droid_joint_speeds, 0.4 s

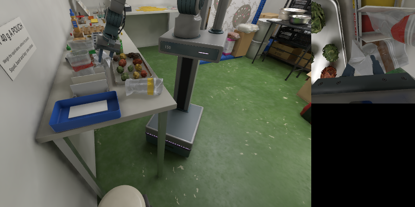R joints 8 45 -39 126 114 14 -13, 394 -344 905, 16 -38 -91, 70 -60 38, 37. Torso joints 602. Base. Camera 938 211 1236, -68 -31 -66, -42 91 0

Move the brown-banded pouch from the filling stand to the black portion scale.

[0.68, -0.75, 0.96, 0.31, -0.29, -0.93, -0.03, 0.67, 0.000, 0.000, 0.000, 0.000]
